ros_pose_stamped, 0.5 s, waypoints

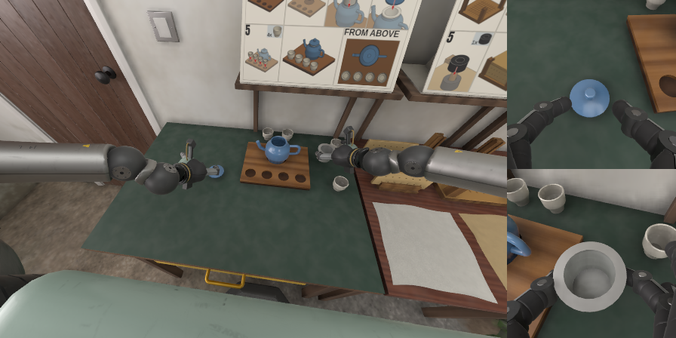R 661 -210 865, 72 32 -62, 40 -91 0, 48, tips 0 -35 145, 23 78 145, 0 30 146, -23 79 145. L 525 229 872, 73 -13 -67, -17 -99 0, 40, tips 0 30 145, 23 -100 131, 0 -28 147, -23 -102 129. Base. Camera 130 10 1383, 62 8 -78, 13 -99 0
right_pose: {position: {x: 0.6609, y: -0.2099, z: 0.8649}, orientation: {x: -0.880, y: -0.186, z: -0.428, w: 0.091}}
right_gripper: {position: 0.0477}
right_thumb: {thumb_x: 0.0000, thumb_y: -0.0351, thumb_z: 0.1449}
right_index: {index_x: 0.0230, index_y: 0.0780, index_z: 0.1448}
right_middle: {middle_x: 0.0000, middle_y: 0.0303, middle_z: 0.1465}
right_ring: {ring_x: -0.0230, ring_y: 0.0792, ring_z: 0.1449}
left_pose: {position: {x: 0.5251, y: 0.2289, z: 0.8721}, orientation: {x: 0.910, y: -0.077, z: 0.407, w: 0.036}}
left_gripper: {position: 0.0403}
left_thumb: {thumb_x: 0.0000, thumb_y: 0.0301, thumb_z: 0.1450}
left_index: {index_x: 0.0230, index_y: -0.1005, index_z: 0.1311}
left_middle: {middle_x: 0.0000, middle_y: -0.0279, middle_z: 0.1468}
left_ring: {ring_x: -0.0230, ring_y: -0.1025, ring_z: 0.1293}
base: {forward: 0.0000, left: 0.0000, turn_left: 0.000}

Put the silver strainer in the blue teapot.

right_pose: {position: {x: 0.6529, y: -0.1864, z: 0.9063}, orientation: {x: -0.878, y: -0.191, z: -0.429, w: 0.089}}
right_gripper: {position: 0.0329}
right_thumb: {thumb_x: 0.0000, thumb_y: -0.0265, thumb_z: 0.1438}
right_index: {index_x: 0.0230, index_y: 0.0784, index_z: 0.1448}
right_middle: {middle_x: 0.0000, middle_y: 0.0165, middle_z: 0.1431}
left_pose: {position: {x: 0.5243, y: 0.2293, z: 0.8726}, orientation: {x: 0.911, y: -0.069, z: 0.405, w: 0.033}}
left_gripper: {position: 0.0401}
left_thumb: {thumb_x: 0.0000, thumb_y: 0.0297, thumb_z: 0.1449}
left_index: {index_x: 0.0230, index_y: -0.1034, index_z: 0.1283}
left_middle: {middle_x: 0.0000, middle_y: -0.0276, middle_z: 0.1469}
left_ring: {ring_x: -0.0230, ring_y: -0.1024, ring_z: 0.1295}
base: {forward: -0.0001, left: 0.0000, turn_left: 0.000}
